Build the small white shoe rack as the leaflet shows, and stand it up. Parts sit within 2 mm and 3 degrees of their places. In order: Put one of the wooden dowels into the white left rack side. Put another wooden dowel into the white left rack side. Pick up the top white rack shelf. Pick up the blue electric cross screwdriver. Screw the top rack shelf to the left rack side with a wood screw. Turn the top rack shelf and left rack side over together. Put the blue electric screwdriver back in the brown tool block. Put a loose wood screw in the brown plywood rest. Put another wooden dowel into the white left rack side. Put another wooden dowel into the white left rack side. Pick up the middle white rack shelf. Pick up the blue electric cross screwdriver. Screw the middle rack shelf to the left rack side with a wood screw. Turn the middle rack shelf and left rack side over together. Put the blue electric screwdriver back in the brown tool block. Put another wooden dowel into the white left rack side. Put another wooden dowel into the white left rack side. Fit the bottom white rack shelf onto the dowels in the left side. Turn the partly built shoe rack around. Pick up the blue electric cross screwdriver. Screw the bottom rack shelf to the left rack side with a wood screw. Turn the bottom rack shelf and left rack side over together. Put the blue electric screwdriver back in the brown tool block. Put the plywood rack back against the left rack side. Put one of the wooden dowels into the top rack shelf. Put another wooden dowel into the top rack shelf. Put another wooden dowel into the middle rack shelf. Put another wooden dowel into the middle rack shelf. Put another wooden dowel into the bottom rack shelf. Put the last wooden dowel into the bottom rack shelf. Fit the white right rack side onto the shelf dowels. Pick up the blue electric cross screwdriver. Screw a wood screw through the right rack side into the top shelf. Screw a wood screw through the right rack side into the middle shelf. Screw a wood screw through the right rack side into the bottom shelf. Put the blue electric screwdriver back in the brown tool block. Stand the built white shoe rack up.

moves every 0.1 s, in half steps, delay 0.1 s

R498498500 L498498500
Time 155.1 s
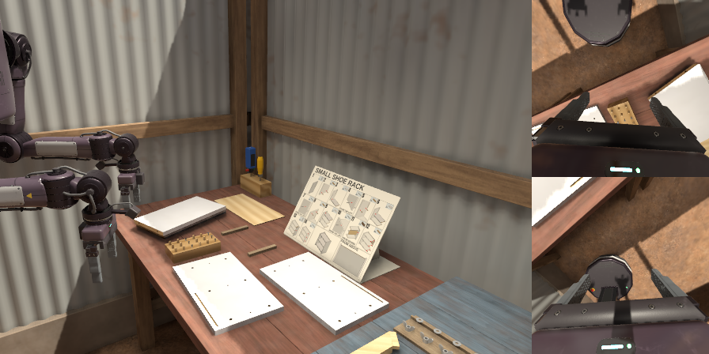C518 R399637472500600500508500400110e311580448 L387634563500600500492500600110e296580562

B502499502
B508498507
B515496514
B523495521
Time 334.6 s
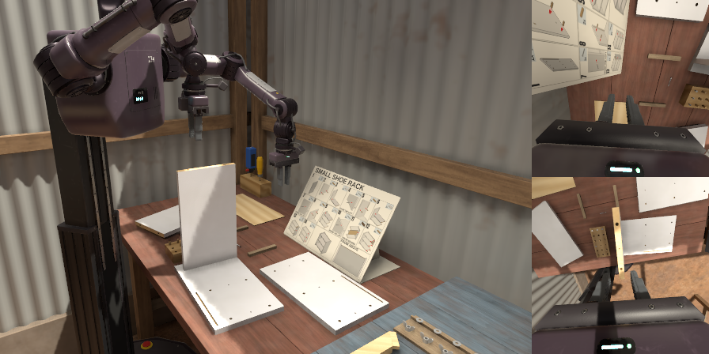C518 R446569546498600501549502413036e448478473 L516630615501600501417501444020e463520648

L464506485500486500500
L429516471498472500500
L402526461498460500500
L385530453500452500500
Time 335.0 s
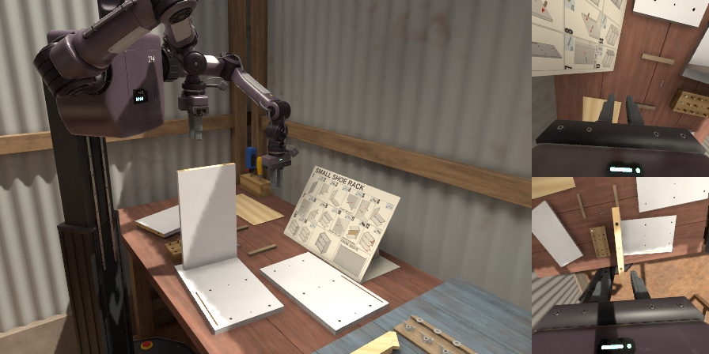C518 R446569546498600501549502413036e448478473 L503633609500600500430500429020e458522652

L378532450500448500500
L378532448500448498500
L378532448500448500500
L378534450500448500500e509522491
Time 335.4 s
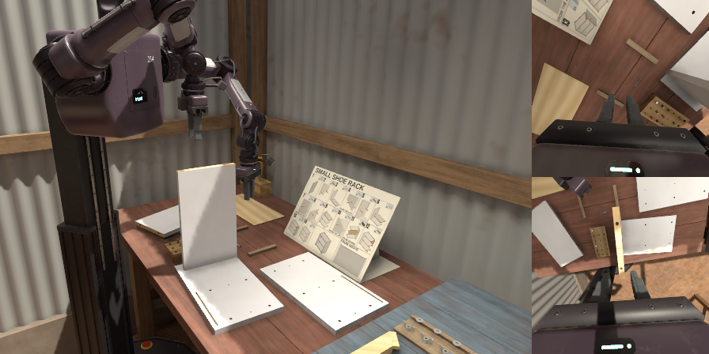C518 R446569546498600501549502413036e448478473 L480640600501600500458501409020e455525654

R498498498 L378534450500448500500
L378532450498448500500
L376532451498448500500
L378532450500448500500
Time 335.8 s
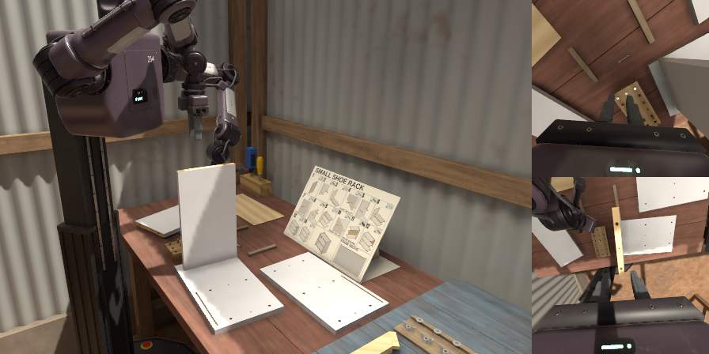C518 R446569546498600501549502413036e448478473 L450648588501600500501500400020e458534650

L380532450500450500500
L384530451500452500500e512574452
L397528456500456500500
L410524462500462500500
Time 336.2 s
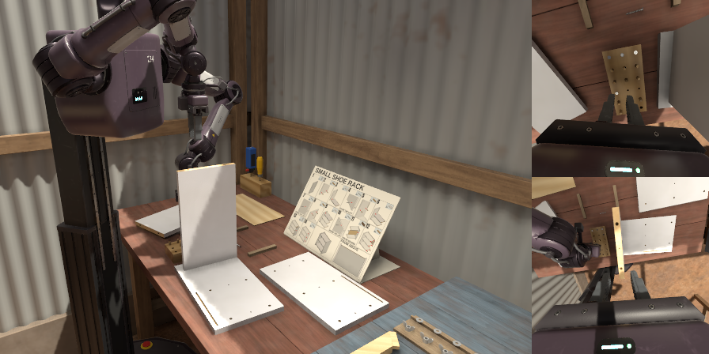C518 R446569546498600501549502413036e448478473 L428655579500600501533500406020e461547642

L427518472498470500500
L447516479498478500500
L468522488500486500500
L487528494
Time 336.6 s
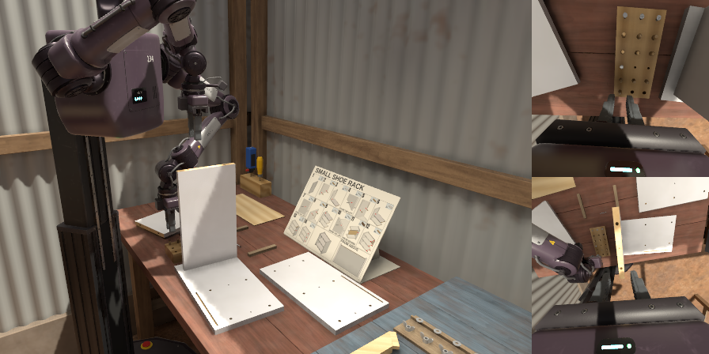C518 R446569546498600501549502413036e448478473 L414659573500600500552500415020e458559635

L497528496
L498524498
L498514500
L498504498
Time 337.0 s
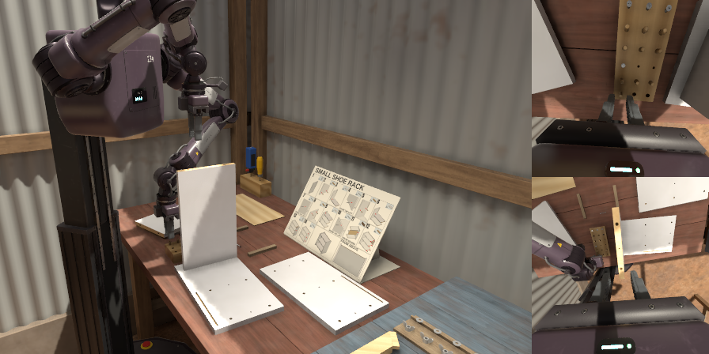C518 R446569546498600501549502413036e448478473 L414665573500600500553500415020e458562632

hold
hold
hold
L498514498
L496528499
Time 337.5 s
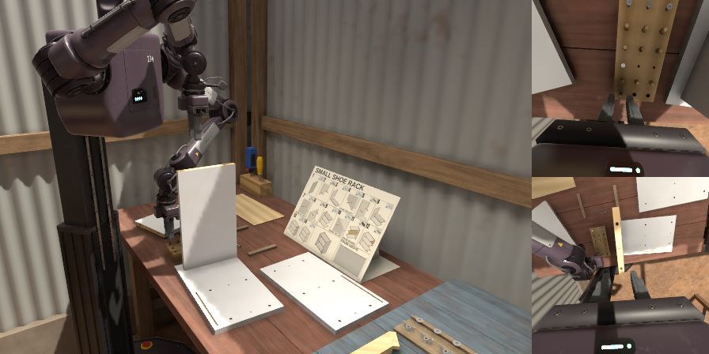C518 R446569546498600501549502413036e448478473 L414667573500600500553500415020e458563632

L496530499
L496524499
L498512498
hold
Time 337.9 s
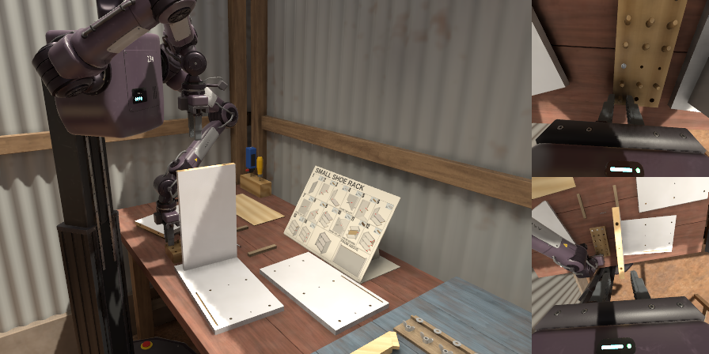C518 R446569546498600501549502413036e448478473 L413672572500600500553500415020e457565629

hold
L500500498500500500480
hold
hold
hold
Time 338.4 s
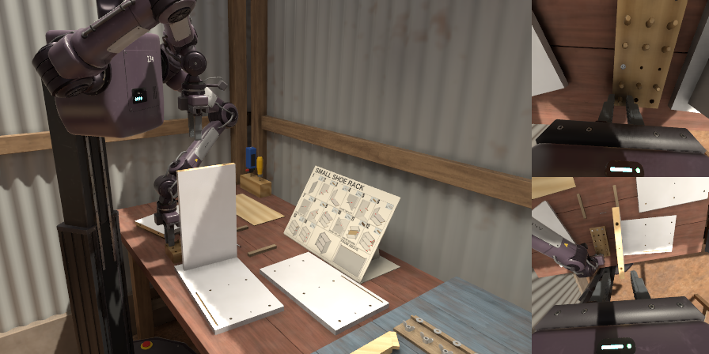C518 R446569546498600501549502413036e448478473 L414672572500600500553500415013e457565629

hold
hold
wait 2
R510498470500488500500 L498476500e507490505
R522498440500476500500 L500456502
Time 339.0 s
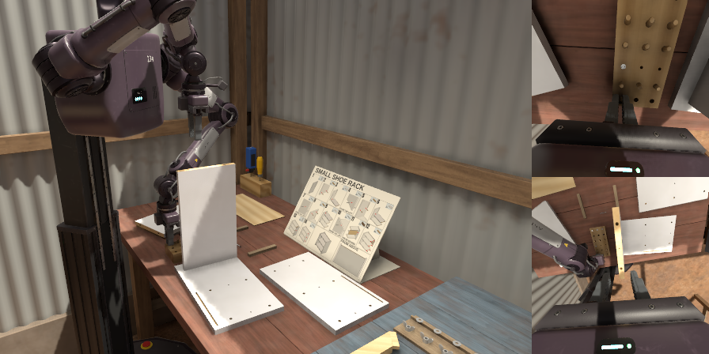C518 R446569546498600501549502413036e448478473 L413672572500600500553500415006e457565629

R531498429502472500500 L519454505
R533498429502470498500 L540460513
R533498431500468498500 L568466527
R533500435500468500500 L592466538
